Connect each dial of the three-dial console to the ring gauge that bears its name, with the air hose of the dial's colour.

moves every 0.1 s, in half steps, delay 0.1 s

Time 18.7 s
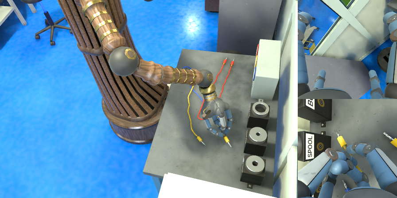C553 R543802413526576440470565570000t500518651i510500675m500477612r490500675e448682431 L593718636577556470463501407196t500610679i610500679m500390679r390500679e462747635

R472480452495464496500e415492465
R466478444495458496500e395498467
R466480440497456497500t500505495i483500489e405484468
R466488440499454497500e419478472
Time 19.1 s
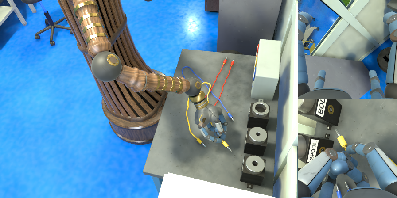C553 R538798403542573446455568558000t500519649i510500675m500477612r490500675e431679423 L593718636577556470463501407196t500610679i610500679m500390679r390500679e462747635

R466496440500454500500t500505495e433478479
R466502438501456503500t500505496
R467508440503456503500
R471510442505456504500t500505496
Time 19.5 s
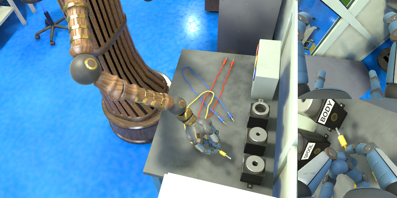C553 R532798390557574463437568539000t500518651i510500675m500476612r490500675e417673418 L592718636577556470463501407196t500610679i610500679m500390679r390500679e462747635

R488514449503466499500t500506495
R507516462498476493500t500506492
R517514480497486490500t500506491
R516508491497496490500
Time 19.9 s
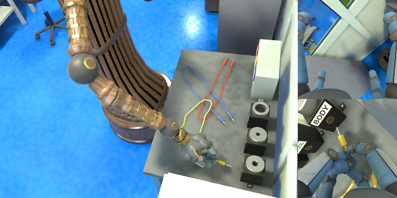C553 R529801380565573480430568522000t500518652i510499675m500477612r490500675e416673418 L593718636577556470463501407196t500610679i610500679m500390679r390500679e462747635

R510504497498502493500
hold
hold
Rt500505495
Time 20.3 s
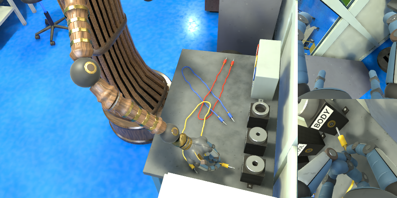C553 R532803378568570480433571520000t500518649i510499675m500476612r490500675e415680421 L593718636577556470463501407196t500610679i610500679m500390679r390500679e462747635

hold
Rt500505496
R501496504
Rt500505497
Rt500506495
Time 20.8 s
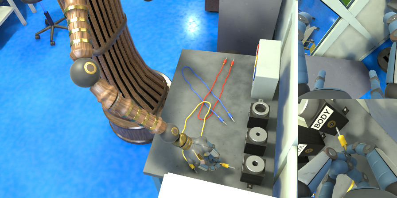C553 R532803378569570480433571520000t500518652i510499675m500476612r490500675e415680421 L593718636577556470463501407196t500610679i610500679m500390679r390500679e462747635

Rt500506492
hold
Rt500506492
R502498501500496500500
R509498499499490502500
R516498495499486504500
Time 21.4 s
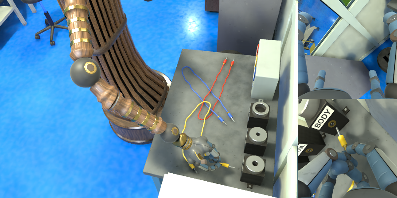C553 R532803378569570481433571519000t500519650i510499675m500477612r490500675e415680421 L593718636577556470463501407196t500610679i610500679m500390679r390500679e462747635

R522498491501484504500t500505495
R522498493501488504500
R518498496499494502500t500505496
R516496497
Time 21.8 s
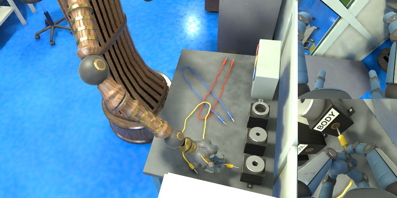C553 R537803376568572488429569512000t500518651i510499675m500476611r490500675e424679421 L593718636577556470463501407196t500610679i610500679m500390679r390500679e462747635

R513496498
R509496499t500506492
R506496502
Rt500506492
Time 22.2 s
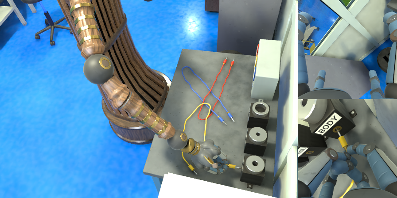C553 R539803375568572489429569511000t500518651i510502675m500477612r490502675e427679422 L592718636577556470463501407196t500610679i610500679m500390679r390500679e462747635

hold
hold
Rt500505495
Ri484499489
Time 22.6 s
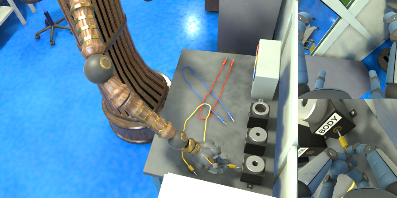C553 R540803375568572489429569511000t500519649i510502675m500476611r491502675e428679422 L593718636577556470463501407196t500610679i610500679m500390679r390500679e462747635

Rt500505496
R501496503
R492496504t500505496i484499489r516497489
R487498506t500506495
R486502510t500506492
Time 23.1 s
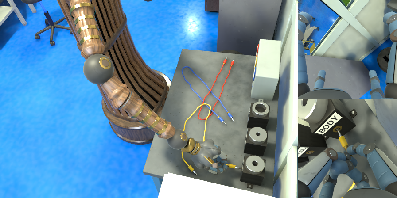C553 R539803375568572489429569511000t500518652i510501675m500477612r491501675e427679422 L593718636577556470463501407196t500610679i610500679m500390679r390500679e462747635

hold
R501500503i484501489
R511498499
R513498498
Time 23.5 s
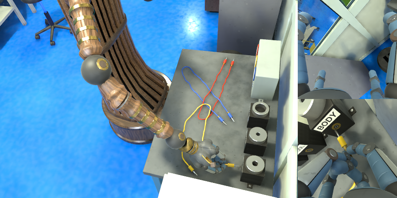C553 R538804376568572488429569511000t500519650i510501675m500477611r491501674e425680422 L592718636577556470463501407196t500610679i610500679m500390679r390500679e462747635

R511496498
Rt500505495
Rt500505495
Rt500505496
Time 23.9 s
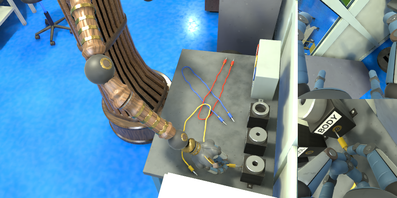C553 R540804376568572489429569511000t500518650i510502675m500476611r491503674e428680423 L593718636577556470463501407196t500610679i610500679m500390679r390500679e462747635

R502496501t500505496
Rt500506495
Rt500506492
hold
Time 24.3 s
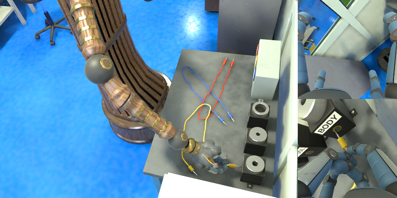C553 R540804376568572489429569511000t500518651i510503675m500477612r491503674e428680423 L593718636577556470463501407196t500610679i610500679m500390679r390500679e462747635

hold
R495496503
R488496504
R487494502
R485492499t500505495
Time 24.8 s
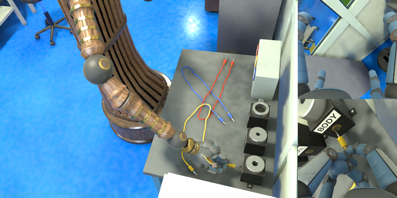C553 R539804376568572488429569511000t500519650i510501675m500476611r491501674e427680422 L593718636577556470463501407196t500610679i610500679m500390679r390500679e462747635

R487492496t500505495
R491494495t500505496
R501494496t500505496
R510496497
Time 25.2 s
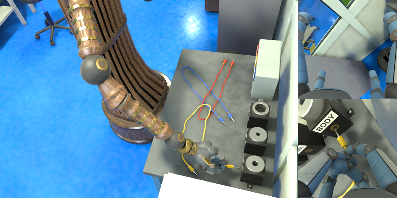C553 R537803375568572489429569511000t500518652i510501675m500476611r491501674e424679422 L592718636577556470463501407196t500610679i610500679m500390679r390500679e462747635

R513496498t500506492
R513496498
R509496499
hold
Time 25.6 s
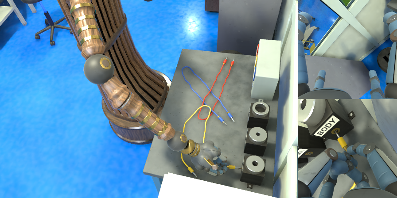C553 R539803373568572489429569511000t500519650i510502675m500477611r491503674e427680422 L593718636577556470463501407196t500610679i610500679m500390679r390500679e462747635

hold
hold
Rt500505495
Rt500505495
Rt500505496i484499489
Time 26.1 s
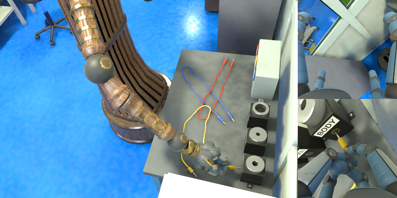C553 R539803373568572488429569511000t500518650i510503675m500476611r491503674e428680423 L592718636577556470463501407196t500610679i610500679m500390679r390500679e462747635

Rt500505496
hold
Rt500506492
hold
R494498506
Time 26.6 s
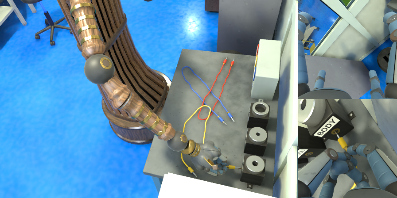C553 R539803373568572488429569511000t500518651i509503675m500477611r491503674e428680423 L593718636577556470463501407196t500610679i610500679m500390679r390500679e462747635

R483498511
R478498514
R477498513
R482498509t500505495
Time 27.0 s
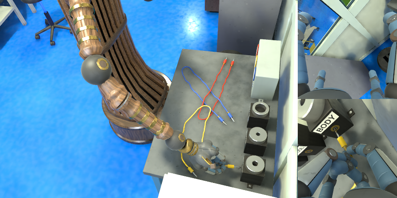C553 R537803375568572488429569511000t500519650i510501675m500476611r491501674e424679422 L593718636577556470463501407196t500610679i610500679m500390679r390500679e462747635

Rt500505495
Rt500505496
Rt500505496
hold
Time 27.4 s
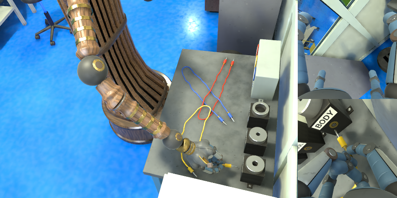C553 R535804376568572488429569511000t500518651i510501675m500476611r491501674e422679421 L592718636577556470463501407196t500610679i610500679m500390679r390500679e462747635

Rt500506492
hold
R497498501
R497498501
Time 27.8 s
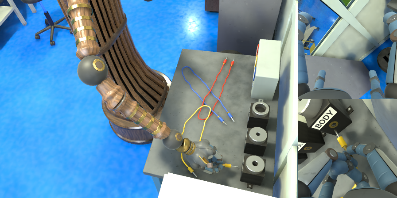C553 R535804376568572488429569511000t500519649i510501675m500477611r491501674e422679421 L593718636577556470463501407196t500610679i610500679m500390679r390500679e462747635

hold
hold
R503494503501504503500t500505495
R507494504502508507500
R513494506501512509500t500505496
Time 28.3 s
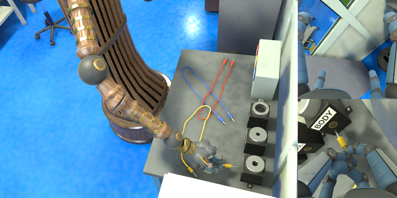C553 R535804376567573488428568514000t500518650i510501675m500476611r491501674e423678421 L592718636577556470463501407196t500610679i610500679m500390679r390500679e462747635

R515492505501512509500t500505496
R516494501
R515494499499502502500t500506492
R513496498
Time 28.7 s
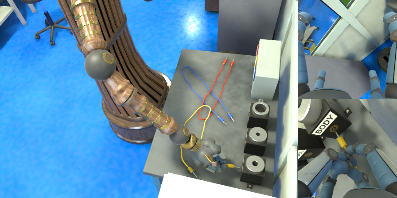C553 R539803376563576484426565519000t500518652i510501675m500477611r491501674e431672420 L593718636577556470463501407196t500610679i610500679m500390679r390500679e462747635

R511496498
hold
R502496501
Rt500505495
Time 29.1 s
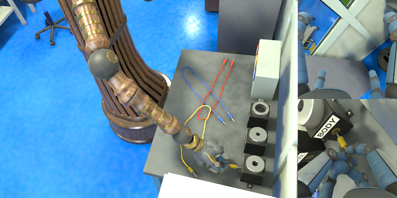C553 R541803375562576484426564519000t500519649i510501675m500476611r491501674e434673421 L593718636577556470463501407196t500610679i610500679m500390679r390500679e462747635

hold
Rt500505496
R501498503499502496500
R503500503498502489500t500505496
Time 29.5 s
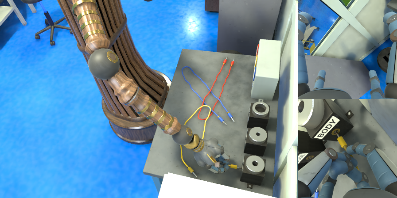C553 R541803375563576484426565519000t500518651i510501675m500476611r491501674e434672421 L593718636577556470463501407196t500610679i610500679m500390679r390500679e462747635

R508500503494504481500
R513496500492506474500t500506492
R513496498494504475500
R512494496494504479500
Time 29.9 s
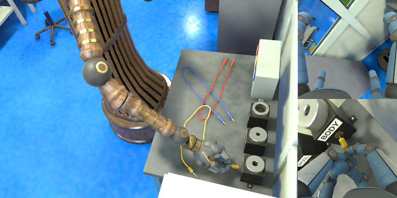C553 R543803375572566479437575519000t500519650i509503675m500477611r492502674e424685424 L592718636577556470463501407196t500610679i610500679m500390679r390500679e462747635

R518494496494504485500
R523494495
R527492494
R532490494t500505495i484496489
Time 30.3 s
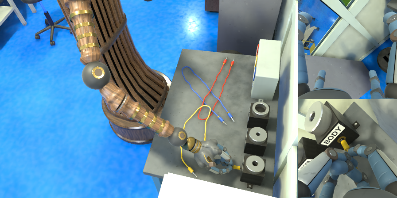C553 R546802373577560476443580518000t500519650i509507674m500476611r493505672e419696430 L592718636577556470463501407196t500610679i610500679m500390679r390500679e462747635

R532492492499500497500
R532492492t500505496i484494490
R526492492t500505496
hold
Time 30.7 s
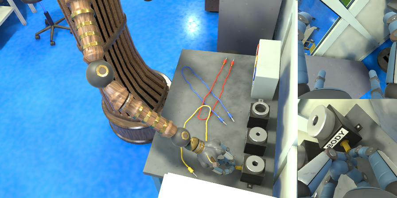C553 R549801372577560476443580518000t500518652i509512673m500476611r492509672e423696430 L592718636577556470463501407196t500610679i610500679m500390679r390500679e462747635

hold
R514498496
R504502499
R497504503
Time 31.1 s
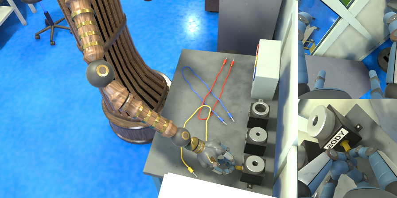C553 R548802373576560476443580518000t500518652i508510673m500477611r492508672e424695430 L592718636577556470463501407196t500610679i610500679m500390679r390500679e462747635

R490506505
R487506508t500506493i484495490
R487502508
R491500508t500505494
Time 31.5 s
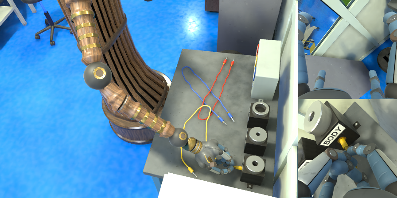C553 R546803373577559476444581517000t500518652i509503674m500476611r493501673e420697431 L593718636577556470463501407196t500610679i610500679m500390679r390500679e462747635

Rt500505495i484501489
Rt500505496
Rt500505495
Rt500506492
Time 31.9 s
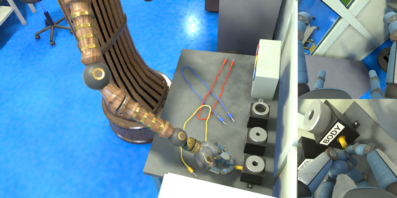C553 R546804374577559476444581517000t500518653i509501675m500477611r493499673e419698431 L593718636577556470463501407196t500610679i610500679m500390679r390500679e462747635

Rt500506491i508499504r490501506
hold
hold
hold
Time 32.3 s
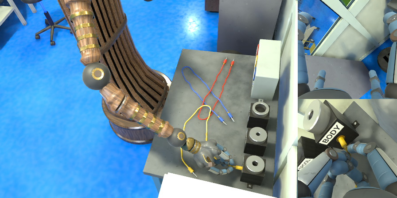C553 R545804374577559476444581518000t500519649i514500678m500476611r486499678e418698431 L593718636577556470463501407196t500610679i610500679m500390679r390500679e462747635

Rt500505495
hold
Rt500505496
hold
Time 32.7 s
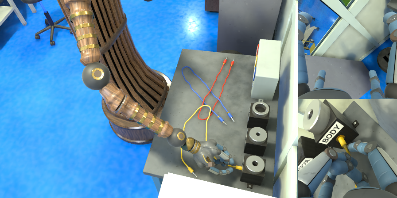C553 R545804374577559476444581518000t500518651i516500679m500476610r483500679e418698431 L593718636577556470463501407196t500610679i610500679m500390679r390500679e462747635

Rt500505496
hold
Rt500506492
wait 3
R490484505
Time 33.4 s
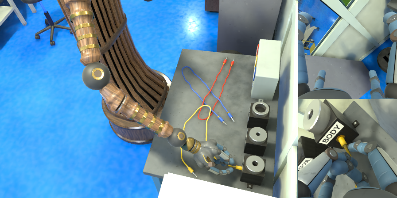C553 R545804374577559476444581518000t500519649i516500679m500476611r483500679e418698431 L593718636577556470463501407196t500610679i610500679m500390679r390500679e462747635

R482470509t500505495
R478456522502504501500
R481450544501510503500t500505496
R493458571503518505500e472464478
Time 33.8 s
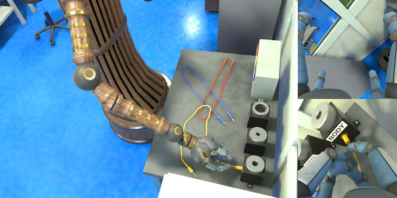C553 R541797377576559474444581520000t500519651i517500679m500476610r483500679e412693427 L593718636577556470463501407196t500610679i610500679m500390679r390500679e462747635

R508470594506526508500t500505496e493482489
R513476604505530510500e514494496
R515476604505530510500t500506492e524504504
R516478603506530508500e532516511
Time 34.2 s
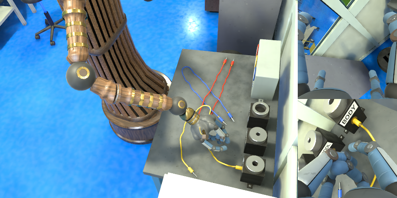C553 R542790397566564462445576533000t500518652i517500679m500477611r483500679e408688424 L593718636577556470463501407196t500610679i610500679m500390679r390500679e462747635

R515484604504530508500e542530520
R515492604504530508500
R517498605504530506500
R517508605504532506500t500505495
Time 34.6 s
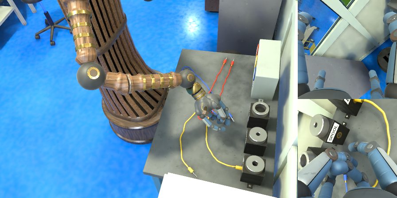C553 R545788418553570451450572548000t500519650i517500679m500476610r483500679e415694428 L593718636577556470463501407196t500610679i610500679m500390679r390500679e462747635

R516516603504532506500
R516524603504530506500t500505495
R515530600503530503500t500505496
R513534597503530503500t500505496
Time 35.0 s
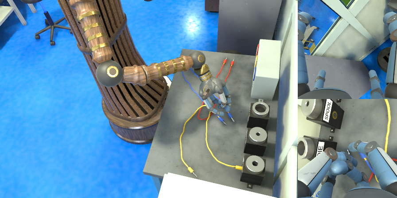C553 R548792441538573444460568562000t500518651i517500679m500476610r483500679e429706440 L593718636577556470463501407196t500610679i610500679m500390679r390500679e462747635

R512534595503528503500
R512532591503526503500t500506492
R511530580503524503500
R505522559502518501500
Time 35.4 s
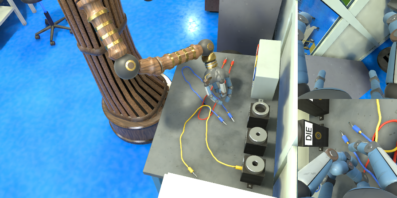C553 R551800461523576439473565571000t500519650i517500679m500477611r483500679e443717456 L593718636577556470463501407196t500610679i610500679m500390679r390500679e462747635

R502514537502510501500
R501506515500504500500
R499500504
Rt500505495
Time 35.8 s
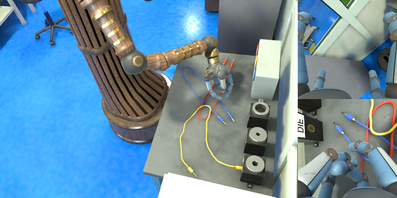C553 R552803468518576438478565573000t500519650i517500679m500476610r483500679e450720465 L593719636577556470463501407196t500610679i610500679m500390679r390500679e462747635

Rt500505495
Rt500505496
Rt500505496
hold
R501500498t500506492
hold
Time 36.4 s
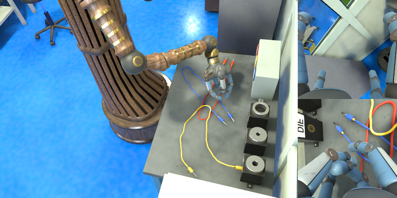C553 R552803468518576438478565573000t500518652i517500679m500477611r483500679e450720465 L593719636577556470463501407196t500610679i610500679m500390679r390500679e462747635

hold
hold
R499506485500498500500
R502514469500494500500t500505495
R505522453501492498500
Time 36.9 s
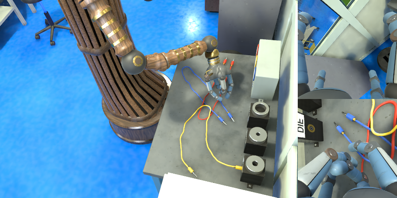C553 R552804466519576438477565573000t500519650i517500679m500476610r483500679e450720465 L593719636577556470463501407196t500610679i610500679m500390679r390500679e462747635

R508528446503490499500t500505495
R507530456t500505496
R504528476500496500500t500505496
R501524490
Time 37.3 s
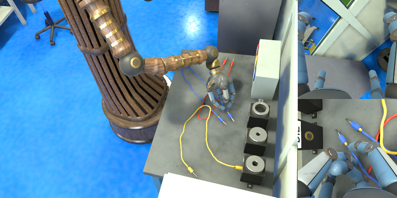C553 R554810456522577440473564572000t500518652i517500679m500476610r483500679e448718462 L593718636577556470463501407196t500610679i610500679m500390679r390500679e462747635

R499518496t500506492
hold
R498502499i501501501
Ri502502502r498503501
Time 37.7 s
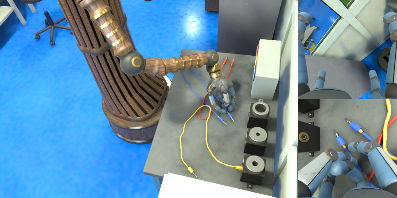C553 R555814454523577440473564571000t500519650i516499678m500477610r484499679e449719463 L593718636577556470463501407196t500610679i610500679m500390679r390500679e462747635

R498502499i503503502r497505501
Ri490503497r511503497
Rt500505495i483502490r517502490
Rt500505496
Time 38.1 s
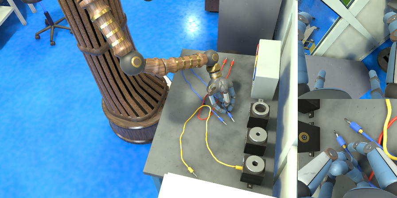C553 R555814454523577440473564571000t500519650i512500678m500476610r487500678e449719463 L593719636577556470463501407196t500610679i610500679m500390679r390500679e462747635

Ri491501494r508501494
Rt500505496i486501491r512502491
Ri486501491r513502492
Rt500506493i485501490
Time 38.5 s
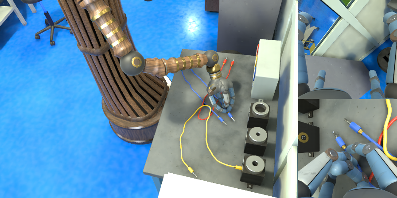C553 R555814454523577440472564571000t500518651i510500676m500477611r489500676e449719463 L593718636577556470463501407196t500610679i610500679m500390679r390500679e462747635

Rt500506492
Ri484501490
Rr514502491
Rt500505494i484501489
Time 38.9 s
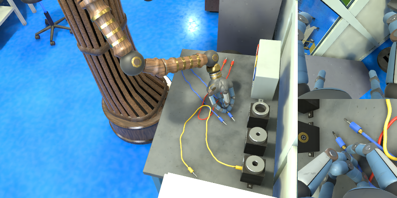C553 R555814454523577440472564571000t500519650i510500676m500476610r489500676e449719463 L593718636577556470463501407196t500610679i610500679m500390679r390500679e462747635

Rt500505495r515502490
hold
Rt500505496
Rt500505496
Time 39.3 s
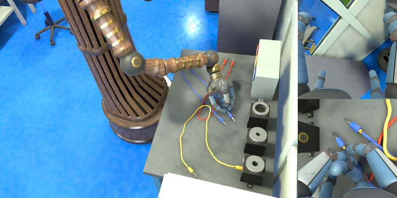C553 R555814454523577440472564571000t500519650i510500676m500476610r489500676e449719463 L593718636577556470463501407196t500610679i610500679m500390679r390500679e462747635

Rt500505497i498500502r517501489
Rt500505496i496500500r517500489
Rt500506493i483500489
Rt500506492r517500489
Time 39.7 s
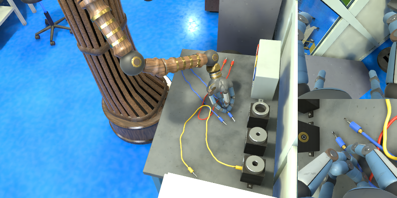C553 R555814454523577440472564571000t500518652i509500677m500477611r489500676e449719463 L593718636577556470463501407196t500610679i610500679m500390679r390500679e462747635

Rt500506492
hold
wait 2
Rt500505495
hold
